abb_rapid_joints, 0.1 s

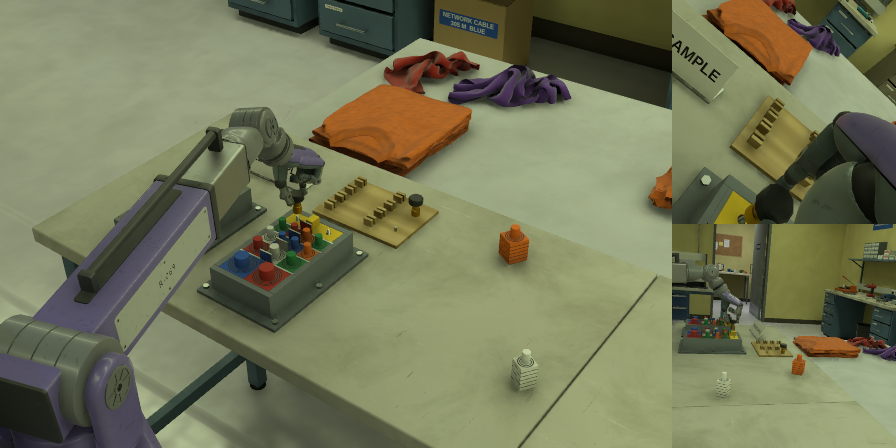R joints -39 93 107 -13 -57 21, 605 425 119, 1 0 -100, 93 37 1, 7, tips 15 28 122, 15 68 123, 7 33 70, -8 29 65, -16 31 57. Torso joints 652. Base. Camera -58 -935 1115, 39 72 -58, 87 -50 -3
MoveAbsJ [-39.0,92.7,106.8,-12.8,-57.3,20.8], vmax, fine, tool0;
g_MoveTo 7.4;
Set_thumb [14.7,27.9,122.1];
Set_index [15.3,67.8,122.9];
Set_middle [6.8,32.8,70.4];
Set_ring [-7.6,28.7,65.0];
Set_little [-16.5,30.7,56.6];
Set_torso [652.3];
Set_base [0.0,0.0,0.0];

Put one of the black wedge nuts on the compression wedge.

MoveAbsJ [-39.1,92.4,106.3,-12.6,-57.2,20.9], vmax, fine, tool0;
g_MoveTo 0.0;
Set_thumb [15.4,38.3,119.0];
Set_index [16.2,59.8,122.1];
Set_middle [6.7,32.3,71.0];
Set_ring [-7.8,29.0,63.7];
Set_little [-16.0,30.6,57.3];
